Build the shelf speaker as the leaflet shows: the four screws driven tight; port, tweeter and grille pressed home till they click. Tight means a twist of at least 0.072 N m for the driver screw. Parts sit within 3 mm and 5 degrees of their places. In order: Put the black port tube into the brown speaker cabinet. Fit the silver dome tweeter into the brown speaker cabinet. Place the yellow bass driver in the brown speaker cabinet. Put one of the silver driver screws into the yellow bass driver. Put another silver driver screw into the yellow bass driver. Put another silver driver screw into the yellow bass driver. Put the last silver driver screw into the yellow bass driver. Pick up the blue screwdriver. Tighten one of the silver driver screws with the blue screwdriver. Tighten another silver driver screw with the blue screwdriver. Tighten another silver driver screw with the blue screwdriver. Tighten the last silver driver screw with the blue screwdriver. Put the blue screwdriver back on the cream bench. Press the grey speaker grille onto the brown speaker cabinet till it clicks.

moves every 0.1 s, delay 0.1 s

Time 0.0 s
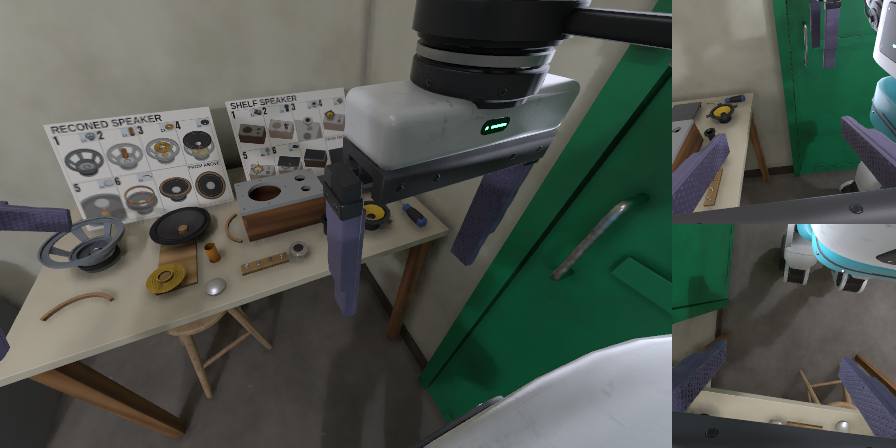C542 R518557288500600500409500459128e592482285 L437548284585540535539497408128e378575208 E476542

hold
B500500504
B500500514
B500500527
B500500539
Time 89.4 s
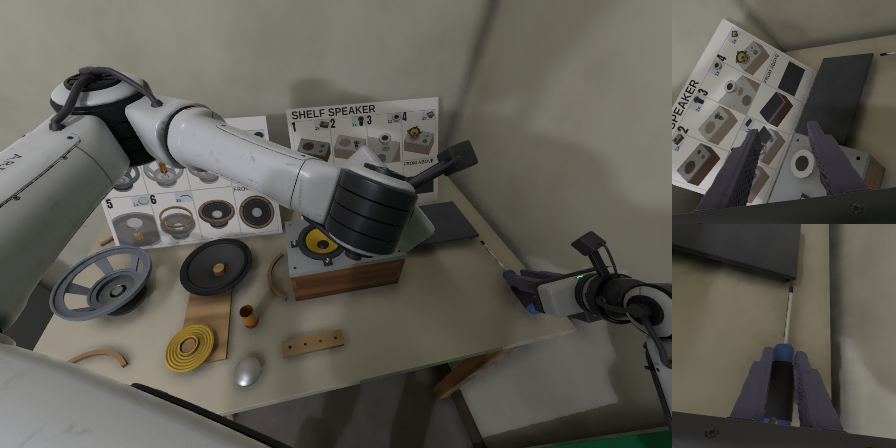C545 R596624329501576565597484518023e596606216 L528577341528554580562553443054e439535321 E518546

R470478517495508512500 L513499502509497503500e530489496
R469481518495510514500e493492538 L507499501
R469482519495510515500e501485534 L502500500501500501500
R470482519495510515500e504482531
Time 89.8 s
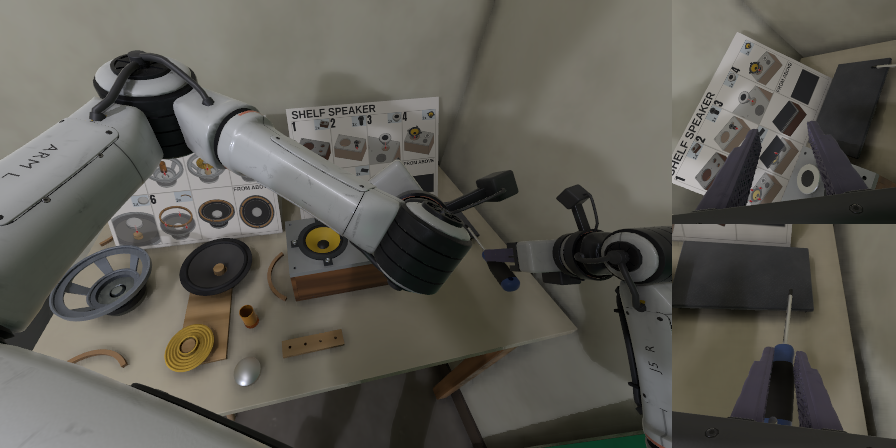C545 R583615336494580560600503505023e592603232 L533576342522545586562562451054e453532319 E518546

R470482519495510515500e503481530
R469483518495510515500e501481528
R469482518495509515500e496483528
R470481518495509515500e494483527
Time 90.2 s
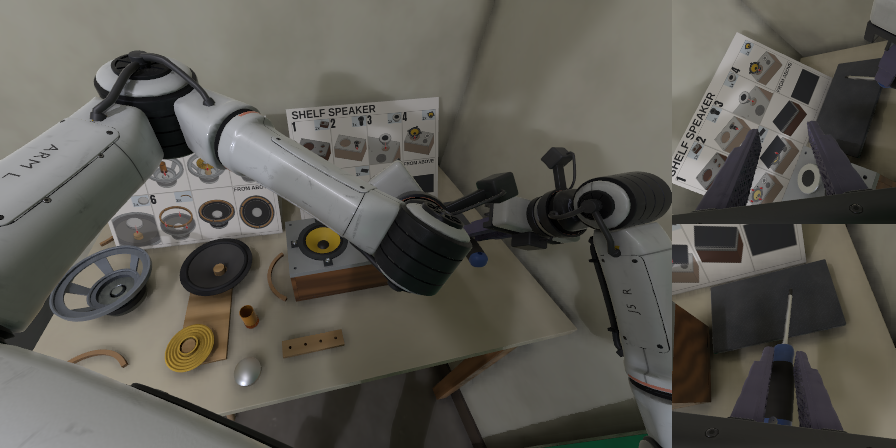C545 R570607345485582554596525489023e593595246 L532577342522545586561562451054e453532319 E518546

R470481519495510515500e490484526
R470481519496510514500
R469482519496510514500
R469481519495510514500
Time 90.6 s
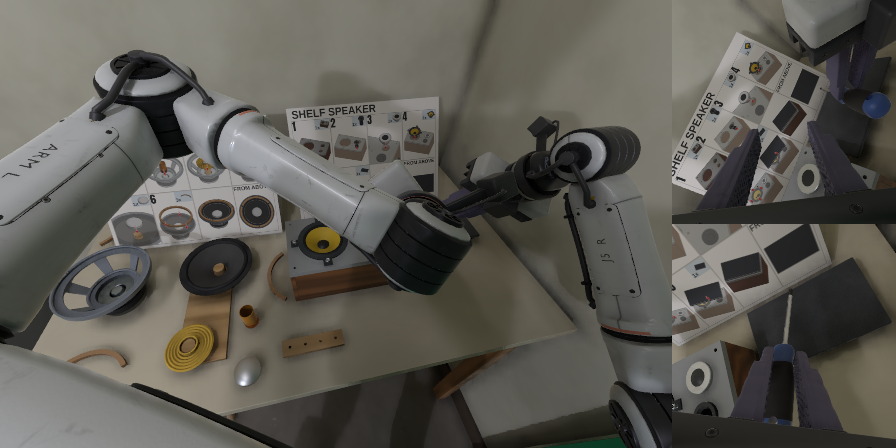C545 R556599353474582551585544472023e588588258 L532576342522545586561562451054e453531319 E518546

R470481519495510514500
R473483517496510513500
R476485515496509512500
R481487512497506509500
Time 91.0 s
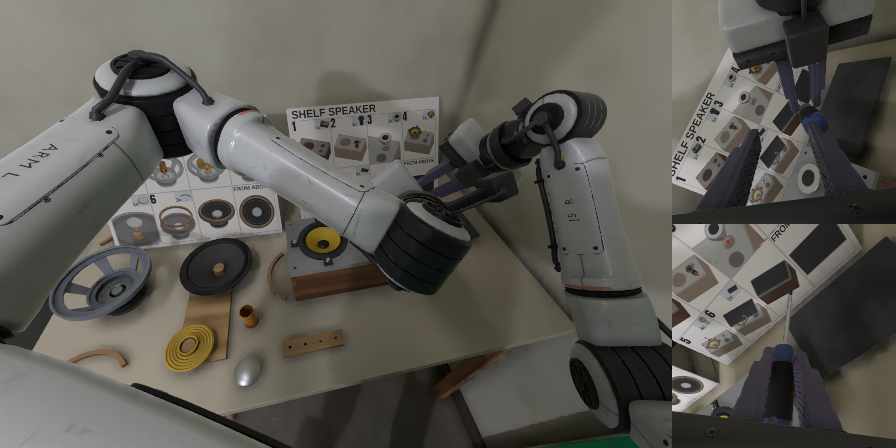C545 R543591361465580549569557456023e578582267 L532576342522545586561562451054e453531319 E518546

R486491509499504506500
R493495505500502504500
R498498501500501502500
hold
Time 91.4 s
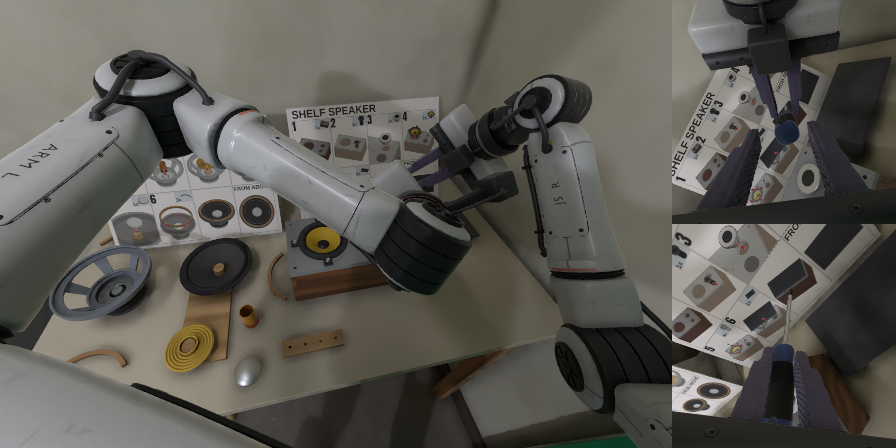C545 R538588364460578549562562451023e574579270 L532576342522545586561562451054e453531319 E518546

hold
R504498501501500499500
R507495501501501499500
R507494501501501499500
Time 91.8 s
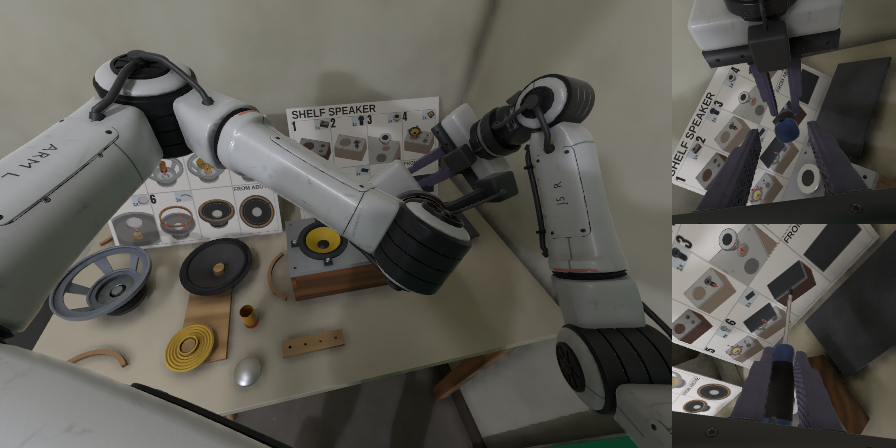C545 R539587364461578550562562452023e574579270 L532577342522545586561562451054e453531319 E518546

R505495501501501499500
hold
hold
hold
L502503506e501493499
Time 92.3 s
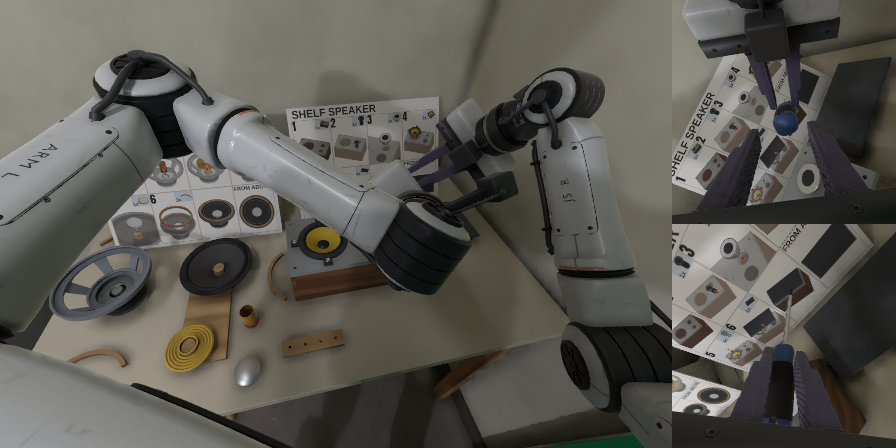C545 R541586364463578551562562451023e575578270 L532577342522545586561562451054e453531319 E518546

L504507513500500499500e500491499
L505510518e498497500
L505511520e499501500
L505510519e498505501
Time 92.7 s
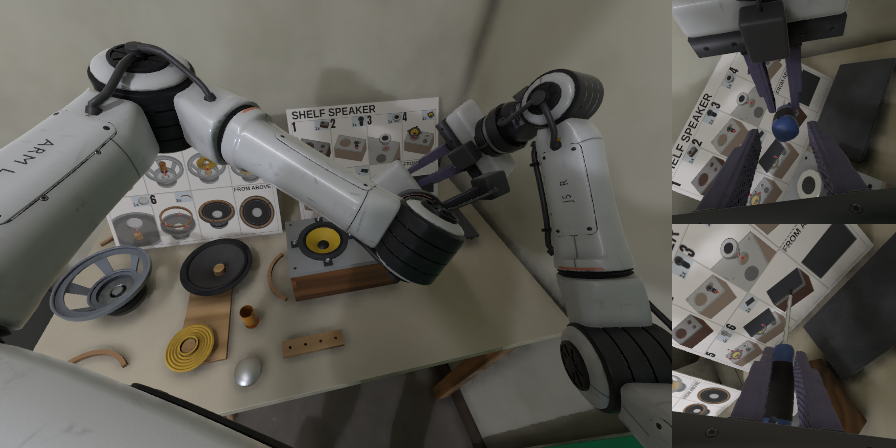C545 R541586364463578551562562451023e575578270 L534579347523545586562562452054e453530319 E518546

L505508517e498505501
L504507513
L503506509
R500499500 L501503505
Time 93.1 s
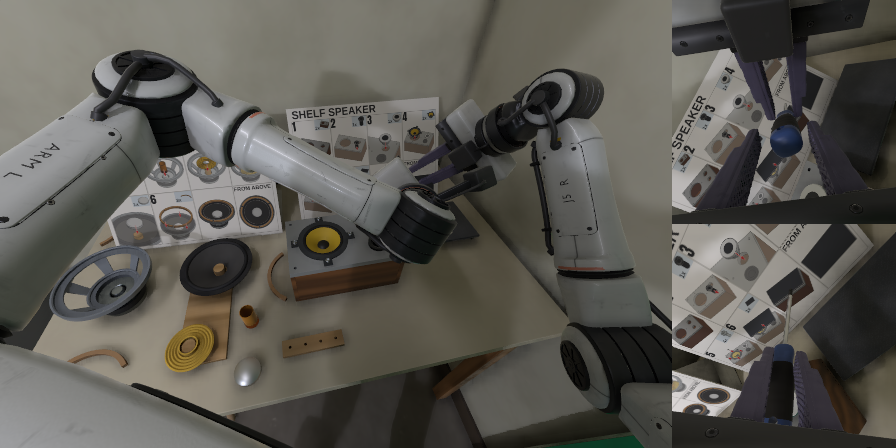C545 R541586364463578551562562451023e575578270 L536583354523545586562562451054e452531319 E518546

hold
L500499500
L500499500500500500460
L500500500500500500460
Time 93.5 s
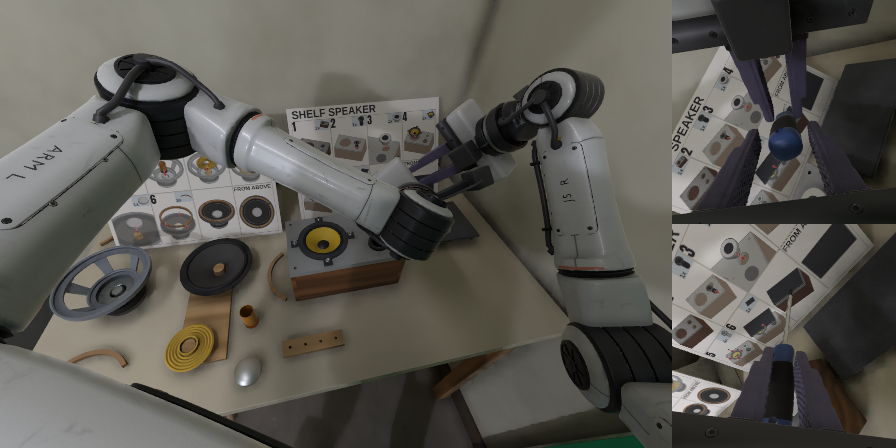C545 R541586364462578551562562451023e575578270 L536584356523545586562562451054e452532319 E518546

L500500500500500500460
L500500500500500500460
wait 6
R501500499500500500533
hold
hold
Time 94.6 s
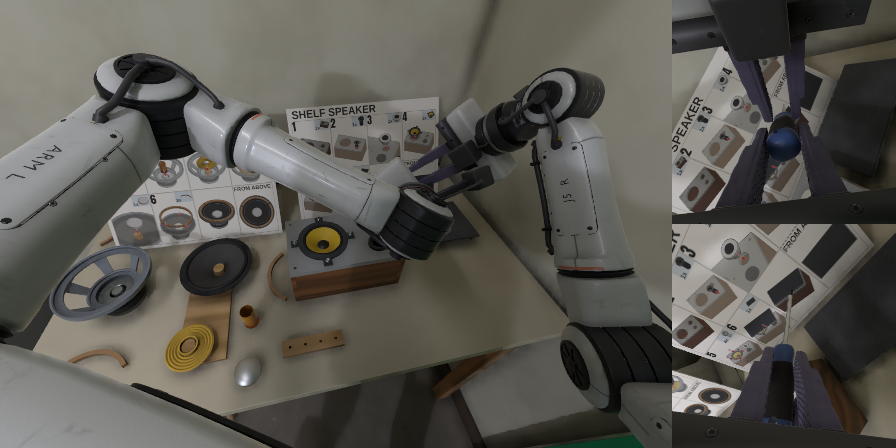C545 R541586364462577551561562451023e575578270 L536584356523546586562562451033e452532319 E518546

hold
R500500500
hold
R503497501
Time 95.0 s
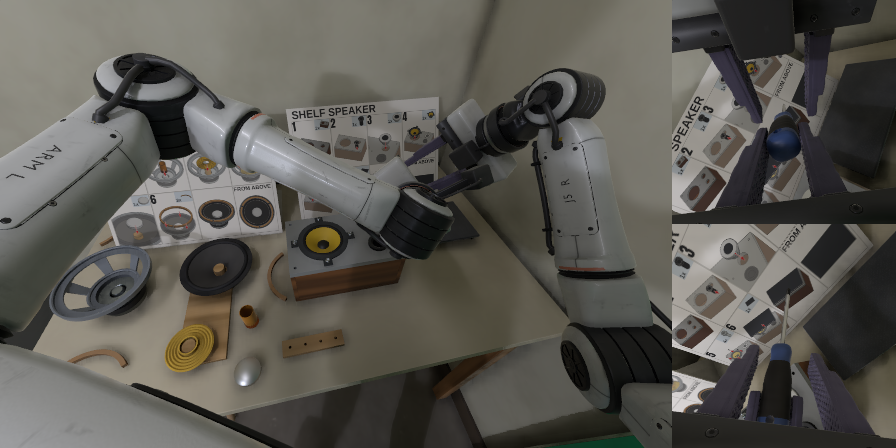C545 R541586364462578551561562451056e575578270 L536584356523545586562562451033e452532319 E518546

R510490502
R517485503 L496499495
R520484503 L489498487
R517485503 L485495485497498500500
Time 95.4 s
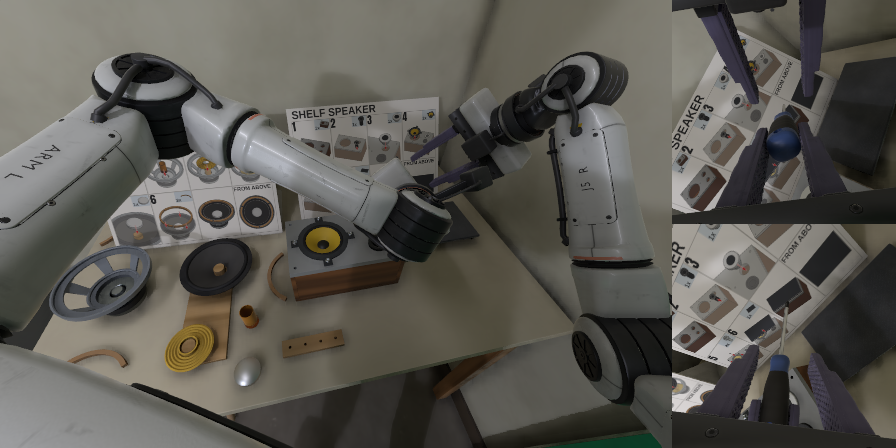C545 R546581365462577551562562451056e577575271 L535584354523545586562562451033e452532319 E518546

R513489502 L484490489490494499500
R508493501 L485486493485492499500
R504497501 L487484495483492500500
L489483496483492500500
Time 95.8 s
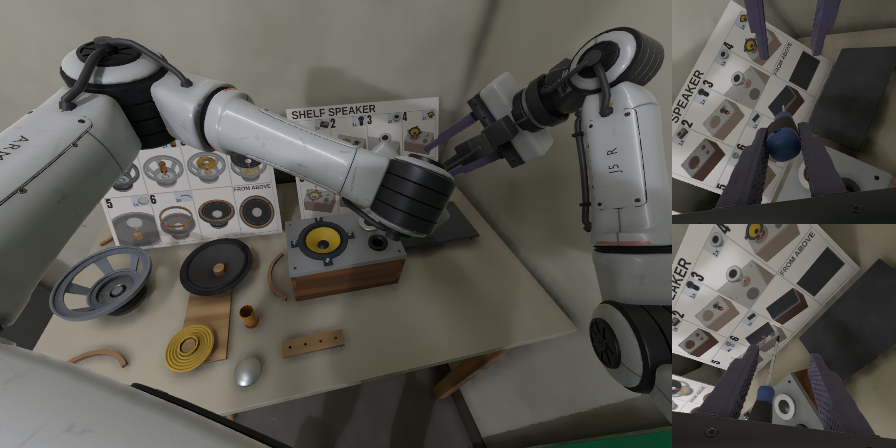C545 R551577366462578551562562451056e580571273 L528579350516559579567552447033e447529320 E518546

L490483496484492499500
L490482496484492499500
L490482496484492499500
L490482497484492499500
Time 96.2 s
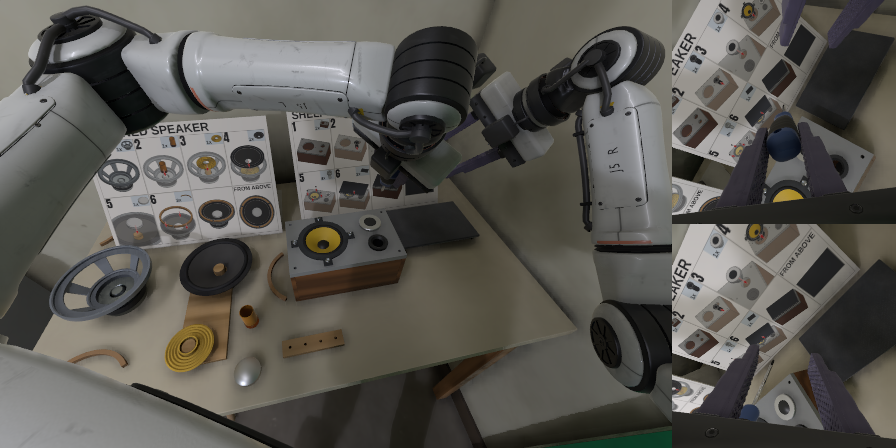C545 R552577366462578551562562451056e580571273 L523571348508578562574537444033e444524319 E518546

L489482497484492499500
L488483497484492499500
L487484496484492499500e497484496
L485485496484492500500e494476493
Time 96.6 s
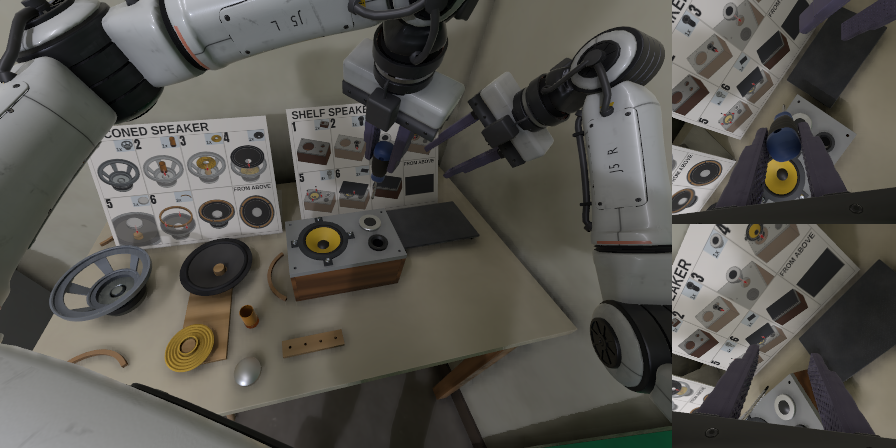C545 R551577366462578551562562451056e580571273 L518564346503591541581521446033e443521318 E518546

L483487496484492499500e493481494
L481494496484492499500e491488496
L480502497483492499500e490494498
L484508497485492500500e494503501
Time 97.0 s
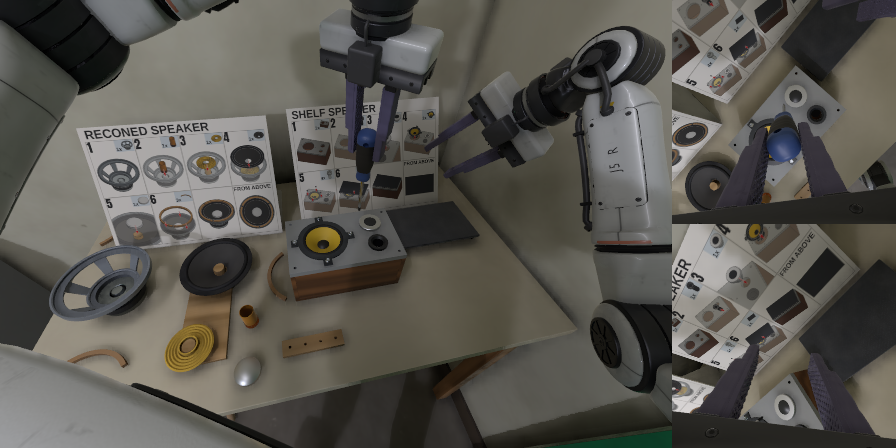C545 R551577366462577551562562451056e580571273 L511560344501599517588507453033e440513316 E518546

R500500500 L492513497487494500500e500508503
L498512497491484499500
L500506499496466499500
L500501500500454500500
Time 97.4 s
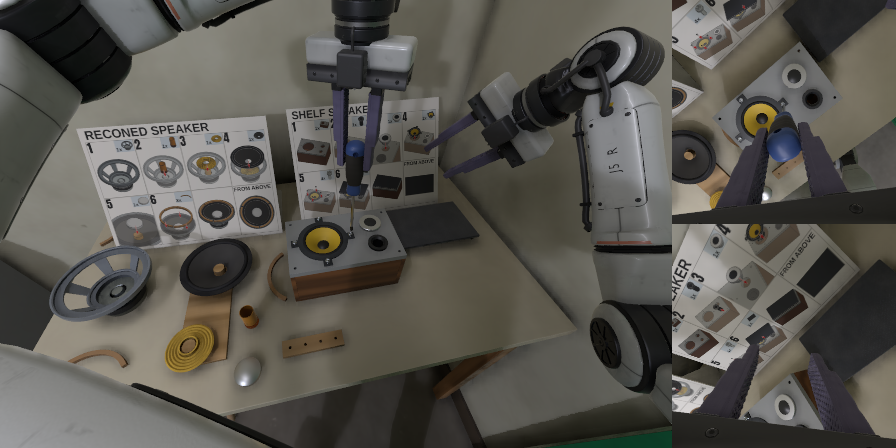C545 R551577366462578551562562451056e580571273 L508565343501600500596499473033e439516317 E518546

L500499500501450500500
L500499500500449500500
L500500500499449500500
L500500500500449500500
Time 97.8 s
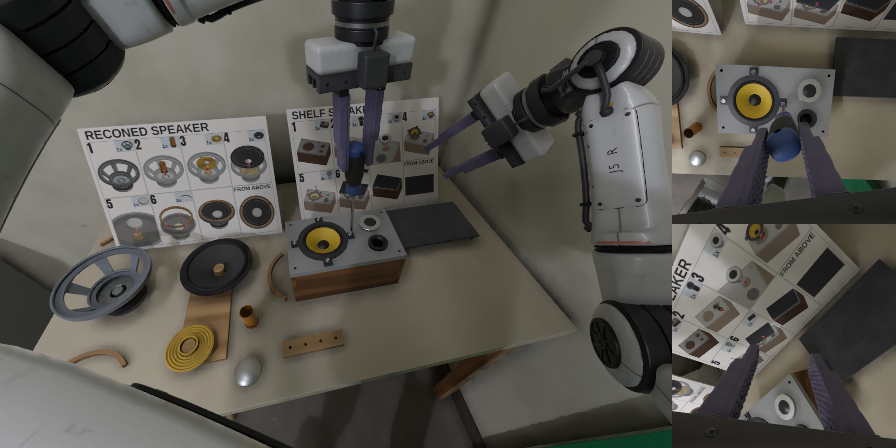C545 R551577366462578551562562451056e580571273 L507565343501600500588499547033e438514316 E518546

L500499500500449500500
L499499500500450500500
L500500500500450500500
L500500500500461500500
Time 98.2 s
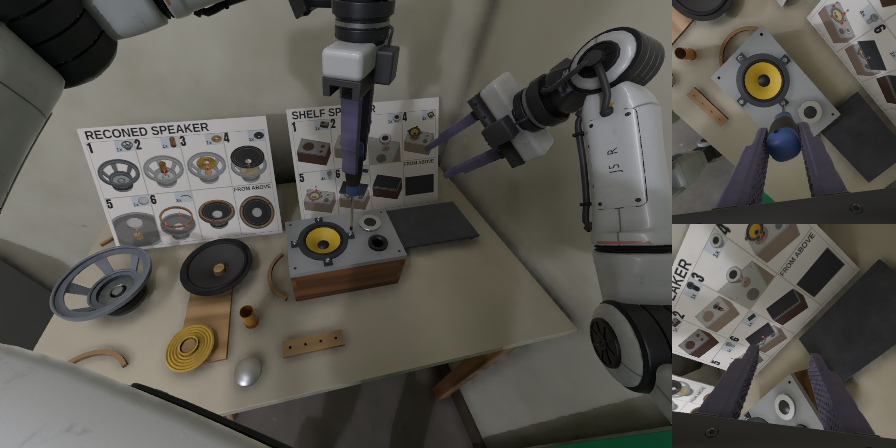C545 R551577366462578551562562451056e580571273 L507565343500600501530499595033e438512315 E518546

L500500500500481500500
L500500500
hold
hold
L500502500499500500500
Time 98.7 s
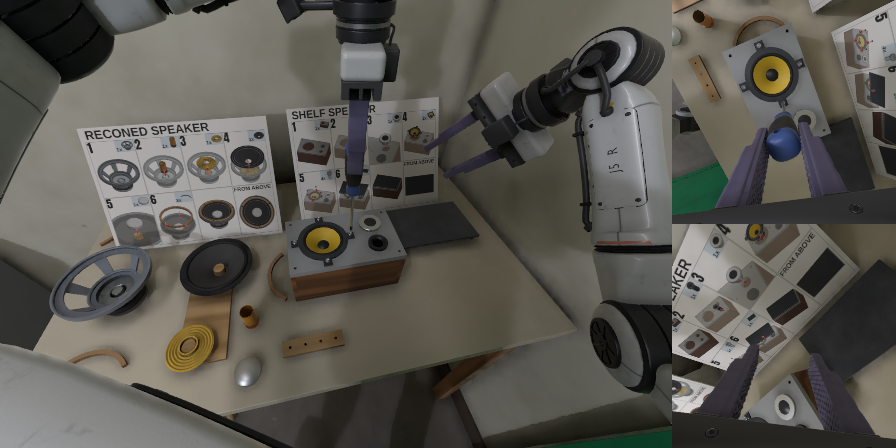C545 R551577366462578551562562451056e580571273 L507565343500600501504499600033e439511315 E518546

L499504500498500501500
L499505500
L500505500500500500500
L500504500
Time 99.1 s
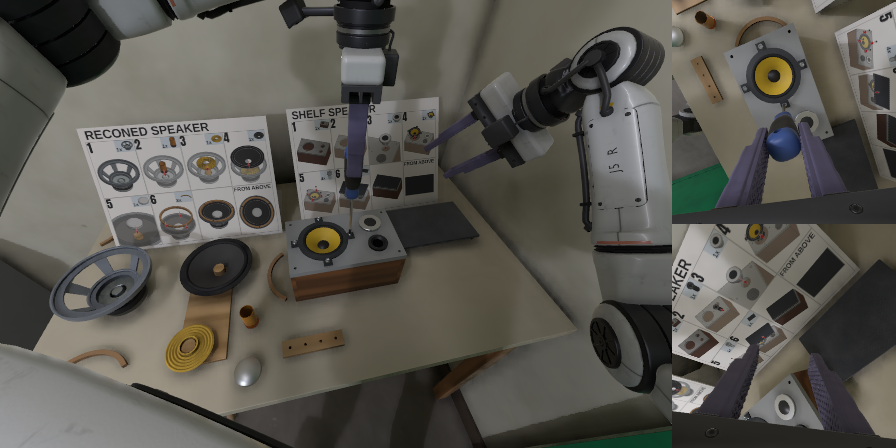C545 R551577366462578551562562451056e580571273 L507567343499600499504501600033e439511315 E518546

L500503500500504500500
L500502500499522500500
L500502500499541500500e500503501
L500503500500551500500
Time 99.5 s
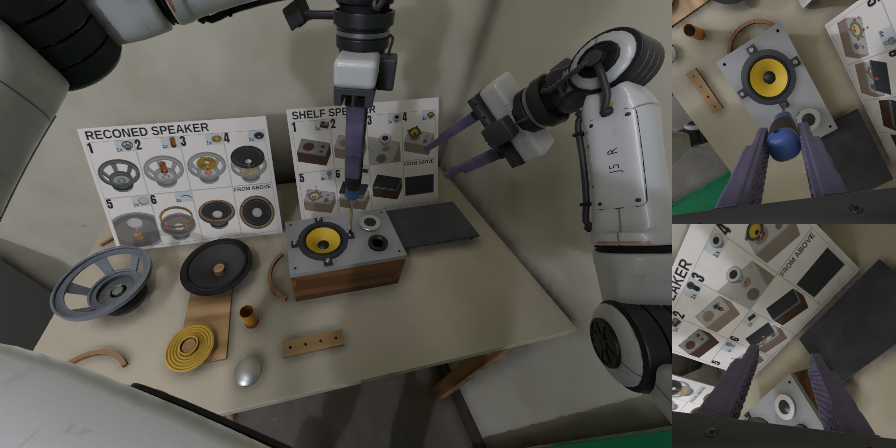C545 R551577366462577551562562451056e580571273 L507567343500600500526500596033e439512316 E518546

L500503499500553500500
L499503500500553501500
L499503500499552501500
L499502501499552500500
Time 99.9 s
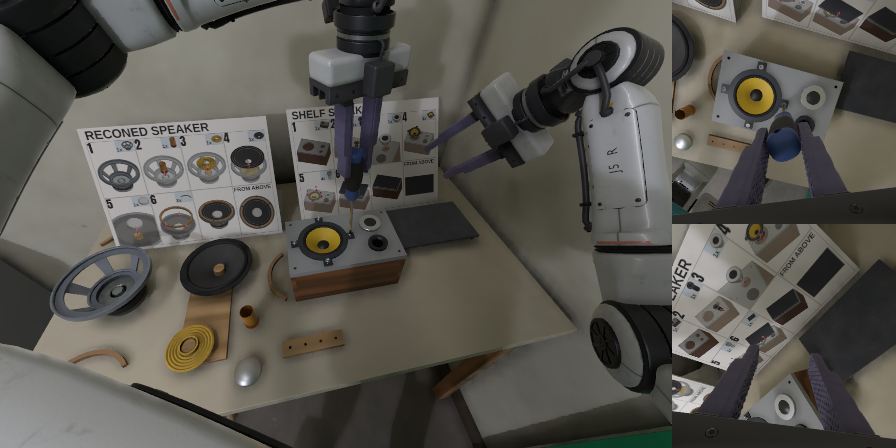C545 R551577366462577551562562451056e580571273 L507567343500600501587500549033e439514316 E518546

L499502500500553500500
L500502500500553501500
L500502501500552501500
L499502501500552501500
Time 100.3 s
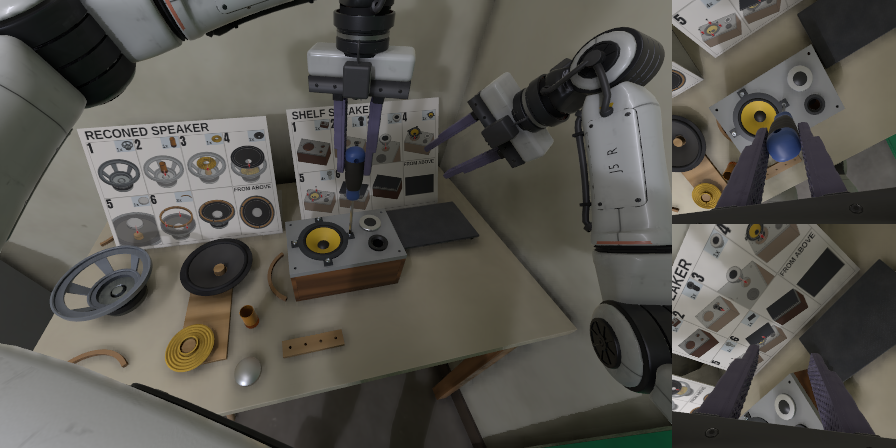C545 R551577366462577551562562451056e580571273 L508567343500600501596500471033e439517317 E518546

L499502501500553500500
L499502501500553500500
L500502501500552500500
L500502501500552500500e499501500
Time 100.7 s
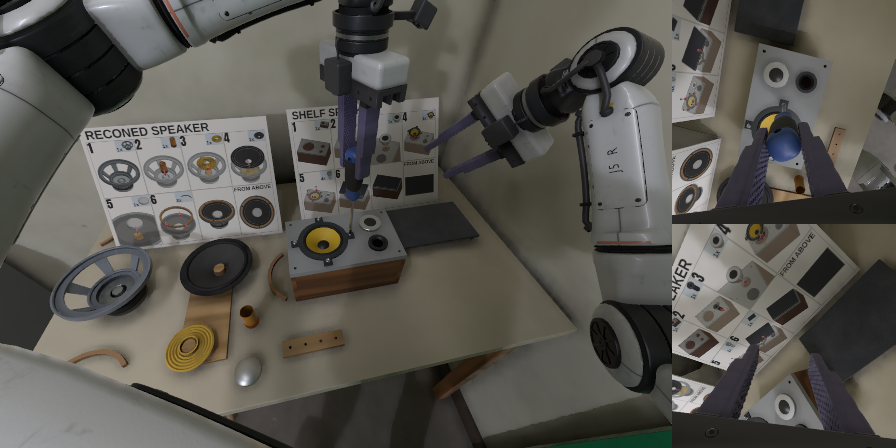C545 R551577366462577551562562451056e580571273 L507567343500600500546500411033e439519318 E518546

L500502501501553500500e498494498
L500502500501553500500
L500502501500552500500
L500502501500552500500
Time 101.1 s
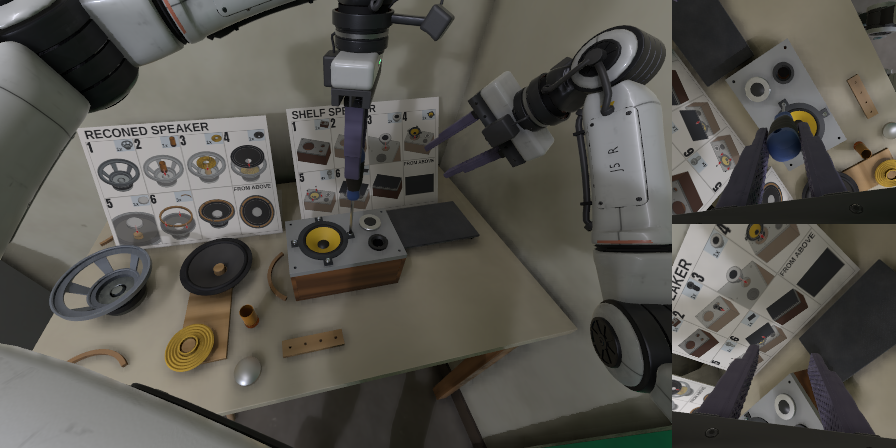C545 R551577366462577551562562451056e580571273 L507567343500600500469500405033e439518318 E518546

L500502501500553500500e500503501
L500502501500553500500e500499500
L500502501500552500500e498494498
L500502500500552500500
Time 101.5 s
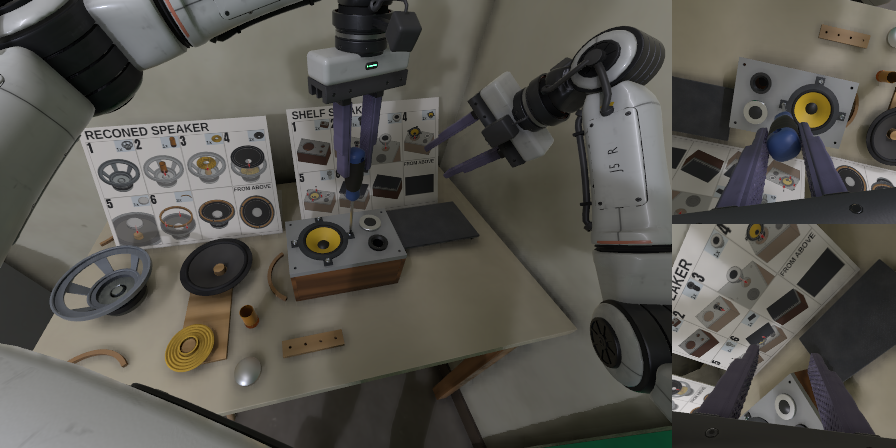C545 R551577366462577551562562451056e580571273 L507567343500600500410500456033e439519318 E518546

L500502500500553500500
L500502500500553500500
L500502501500552500500
L500502500500552500500
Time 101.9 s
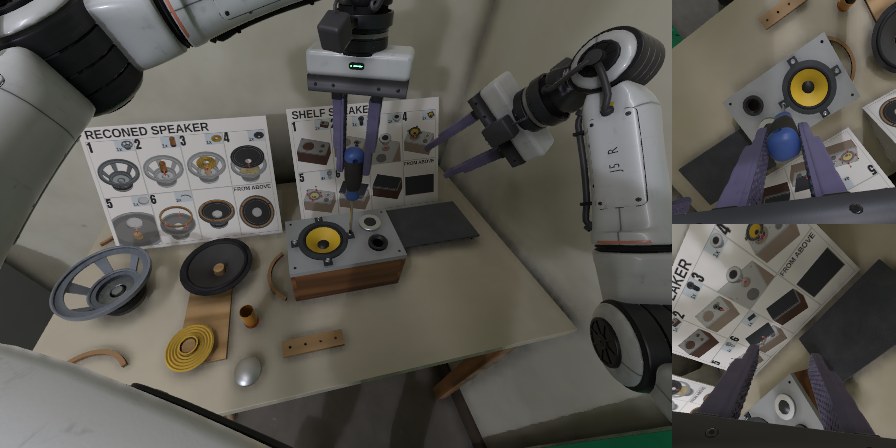C545 R551577366462577551562562451056e580571273 L507567343500600500406500533033e439519318 E518546

L500502500499549500500
L500502500499531500500
hold
L500502500500502500500
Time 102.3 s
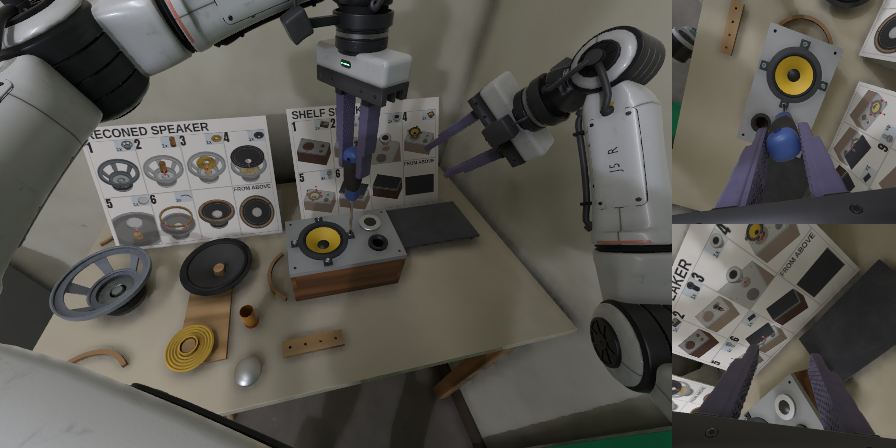C545 R551577366462577551562562451056e580571273 L507567343500600500438500578033e440521318 E518546

hold
hold
L500499500
L500497500500496500500
L501497500500477500500e498491497
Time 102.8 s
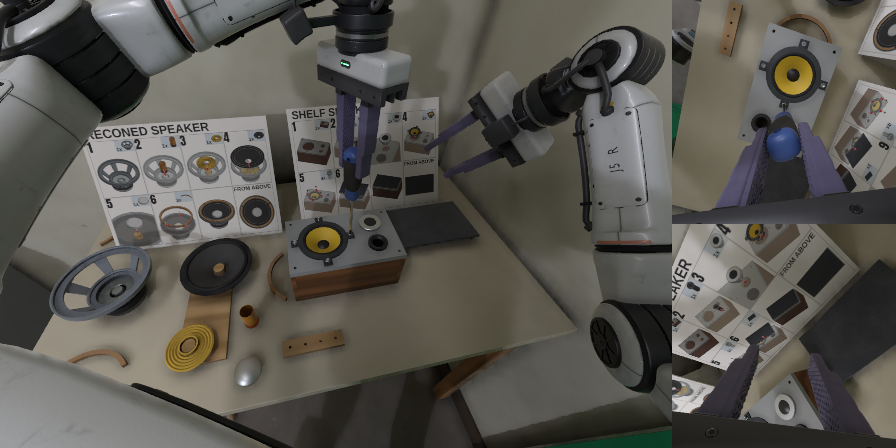C545 R551577366462577551562562451056e580571273 L507567343500600500439500579033e440521318 E518546

L501499500500458500500e497484495
L500499500500450500500
L500499500500448499500
L500500500500448499500
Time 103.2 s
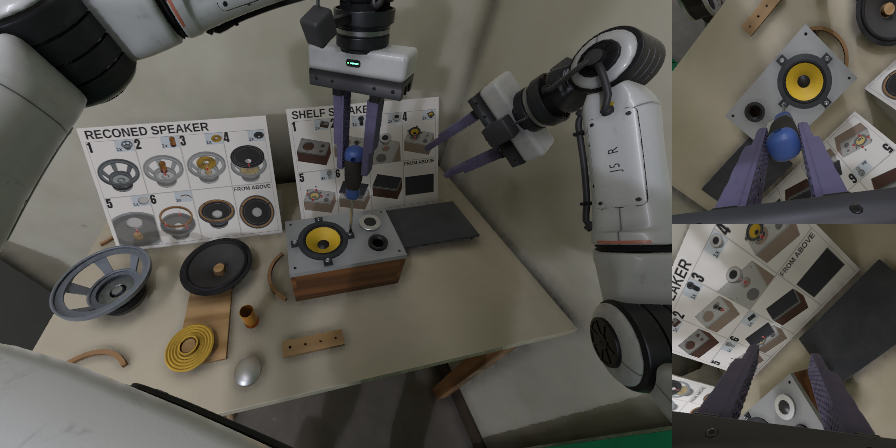C545 R551577366462577551562562451056e580571273 L507566343500600500407500537033e439516317 E518546

L500500500500448500500e499493498
L500499500500448500500
L500499500500448499500
L500500501500447499500
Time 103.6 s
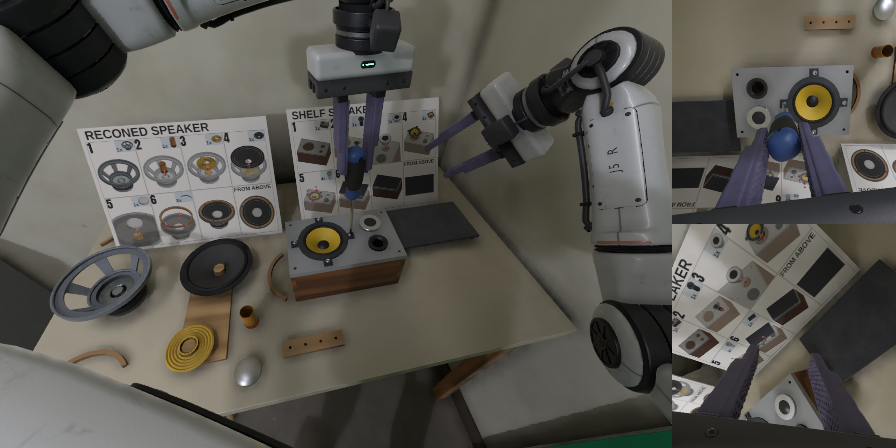C545 R551577366462577551562562451056e580571273 L507567343500600500409500459033e438514316 E518546

L500500500500447500500e500492497
L500500500500448500500
L500500500500448500500
L500500500500448500500
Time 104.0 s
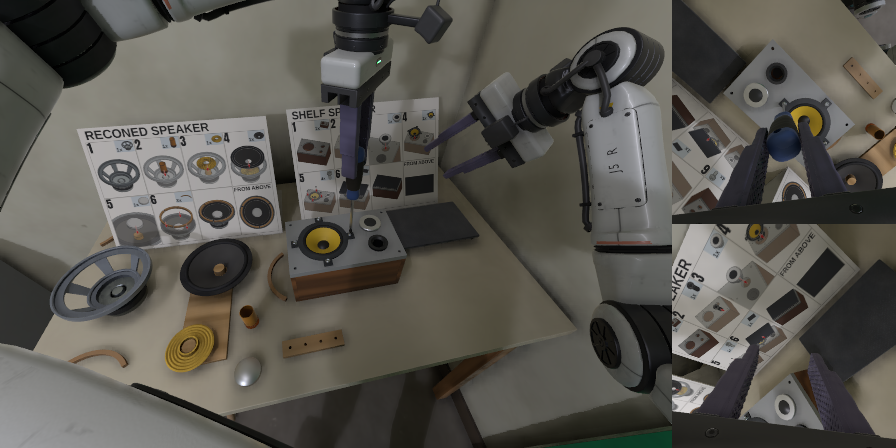C545 R551577366462577551562562451056e580571273 L507567343500600500466501406033e438511315 E518546

L500500500500448500500
L500499500500448500500e501490495
L500499500501447500500
L500499500501447500500
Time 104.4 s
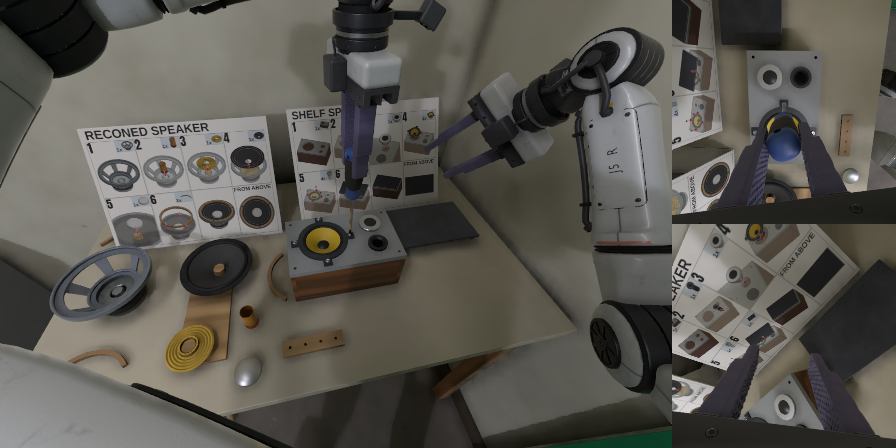C545 R551577366462578551562562451056e580571273 L507567343500600500544500410033e439508314 E518546

L500500500500448500500
L500500500500448500500
L500500500500448500500
L500500500500448500500e502490495
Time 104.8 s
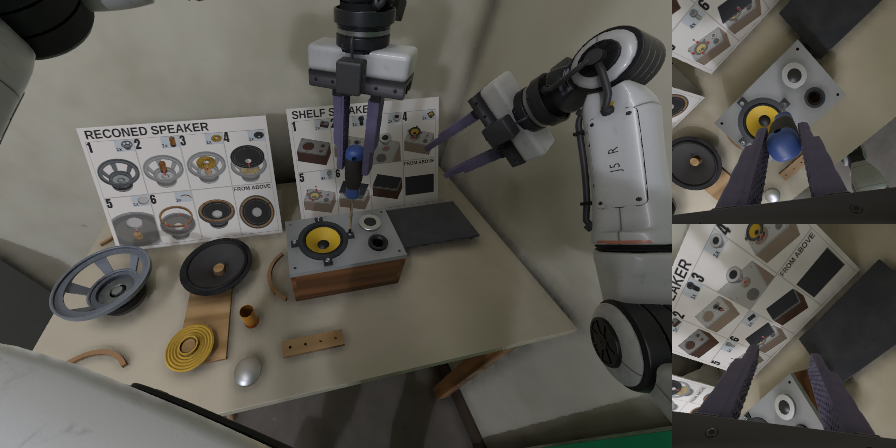C545 R551577366462578551562562451056e580571273 L507567343500600501595501469033e439505312 E518546

L500499500500448500500
L500499500500448500500
L500500500500451500500
L499502500500469500500
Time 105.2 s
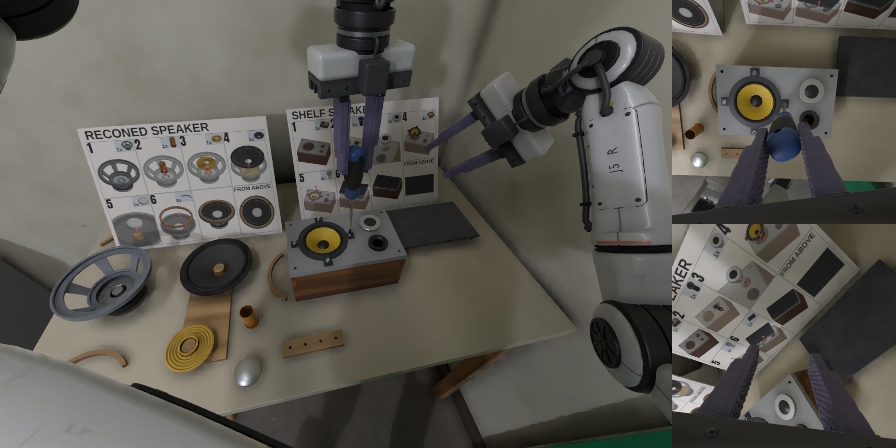C545 R551577366462577551562562451056e580571273 L507567343500600500588500547033e440501310 E518546

L500504499500493500500
L500503500500521501500
L500502500500543501500
L499502500500552500500
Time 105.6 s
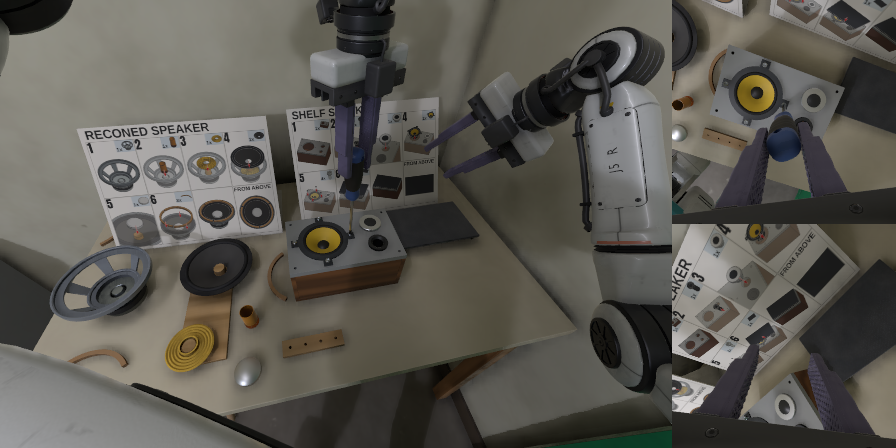C545 R551577366462577551562562451056e580571273 L508567343499600500581500558033e440501310 E518546

L499502500499553500500e497508504
L499502501500553500500
L500502500500554501500
L499502501500554501500
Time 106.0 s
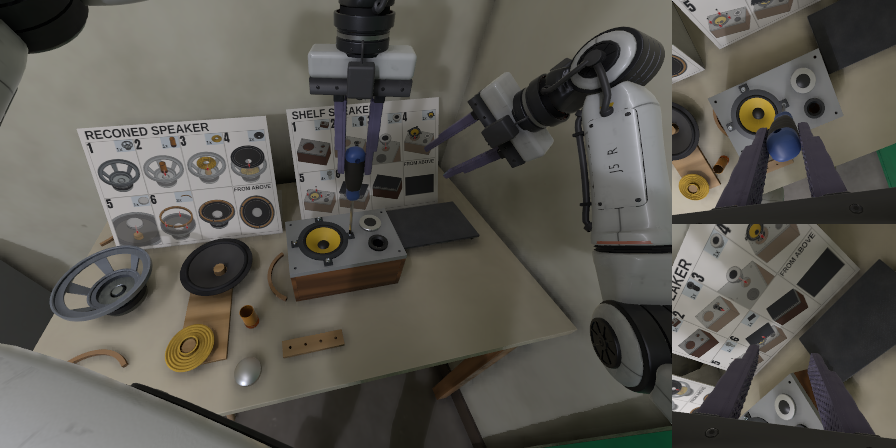C545 R551577366462577551562562451056e580571273 L507567343500600501599500483033e439504312 E518546

L499502501500554500500
L499502501500554500500
L500502501500554500500e499506502
L500502501500553500500
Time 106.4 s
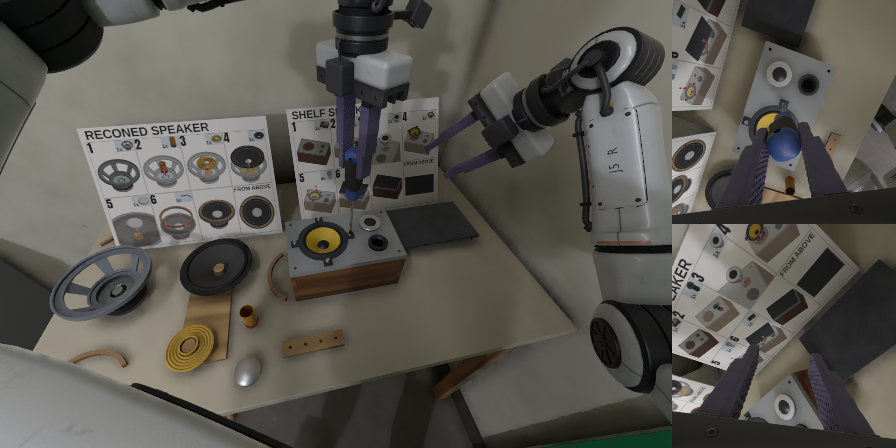C545 R551577366462577551562562451056e580571273 L507567343500600500555500417033e438509314 E518546

L500502500501553500500
L500502500501554500500
L500502501500554500500
L500502501500554500500
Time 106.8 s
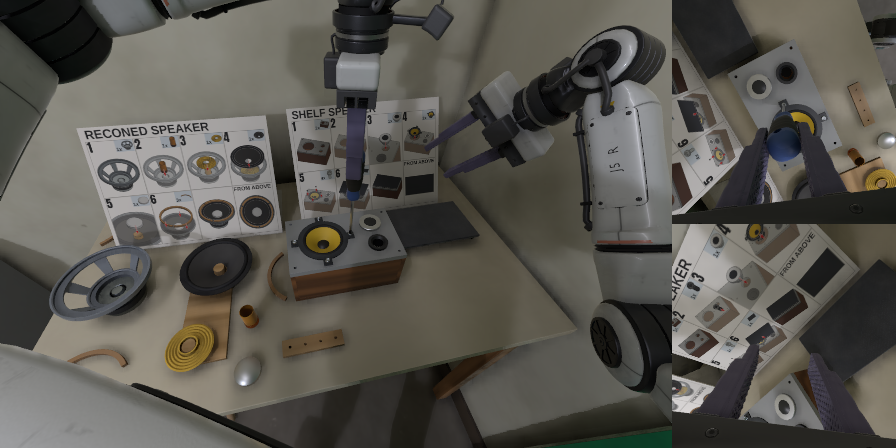C545 R552577366462577551562562451056e580571273 L507567343500600500478501402033e438511315 E518546

L500502501500554500500
L500502501500553500500e499505502
L500502501500553500500
L500502501500554500500
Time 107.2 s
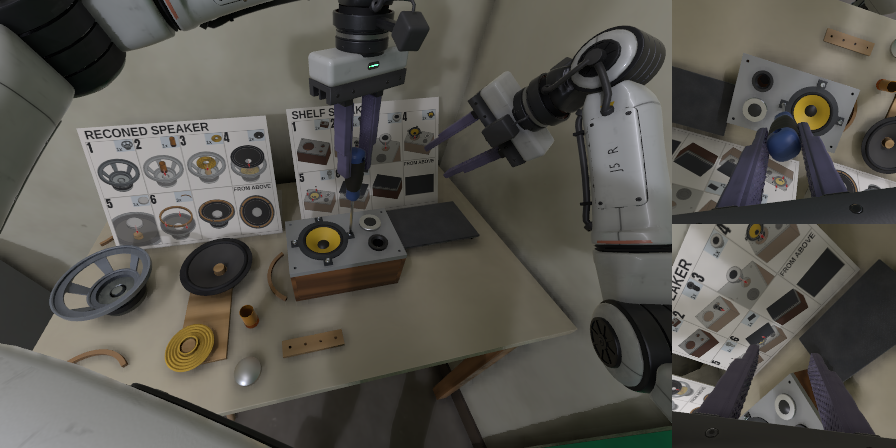C545 R551577366462577551562562451056e580571273 L507567343500600500415500448033e439514316 E518546

L500502501500554500500
L500502500500554500500
L500502500500554500500
L500502500500554500500e501503501
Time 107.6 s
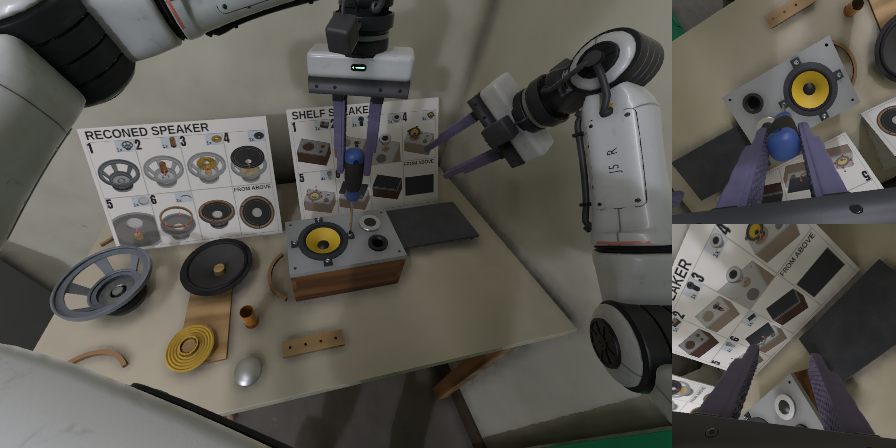C545 R551577366462577551562562451056e580571273 L507568343500600500403500526033e439517317 E518546

L500502500499550500500
L500502500499531500500
hold
hold
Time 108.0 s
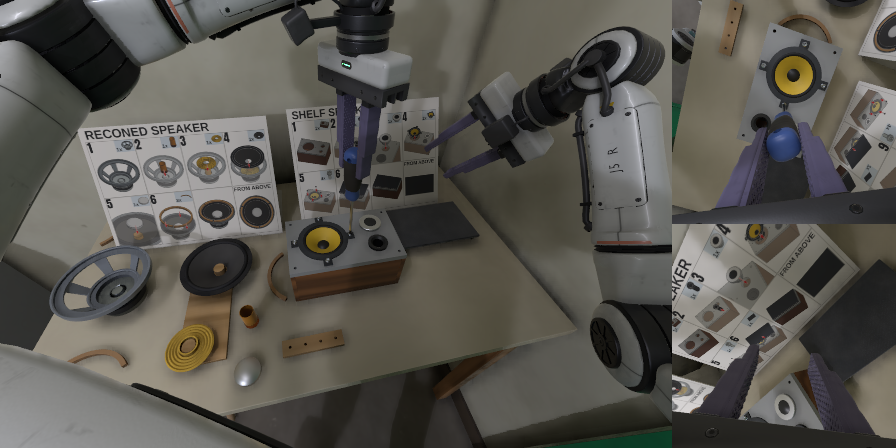C545 R551577366462578551562562451056e580571273 L507567343500600500440500580033e439518317 E518546

L500502500500501500500
hold
hold
L500499500
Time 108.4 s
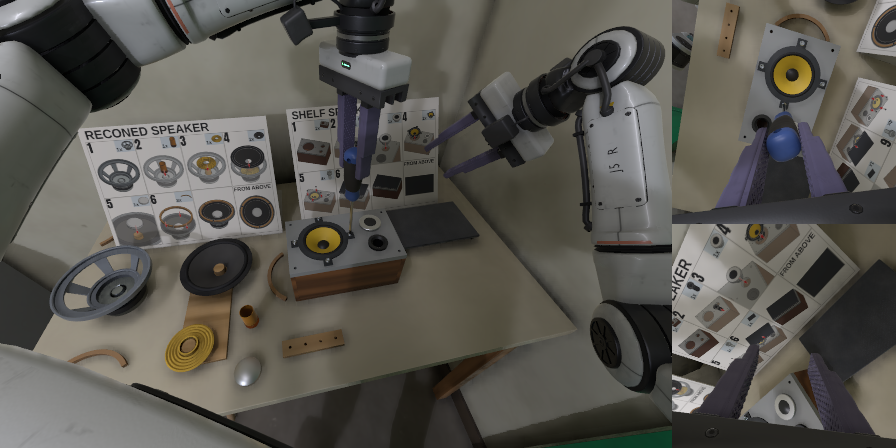C545 R551577366462577551562562451056e580571273 L507567343500600500441500581033e439518317 E518546

L500498500500497500500
L500497500500478500500
L500498500500458500500
L500499500500449499500
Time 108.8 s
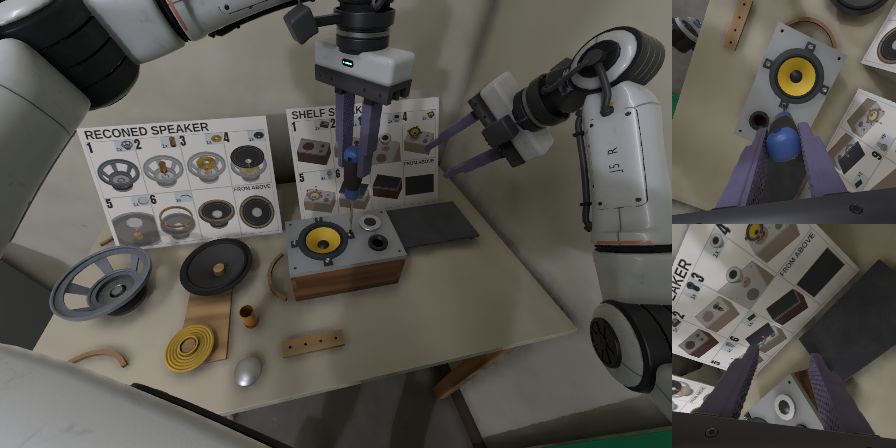C545 R551577366462578551562562451056e580571273 L507567343500600500424500565033e439517317 E518546

L500500500500448499500
L500500500500448500500e498492497
L500500500499448500500
L500499500500448500500
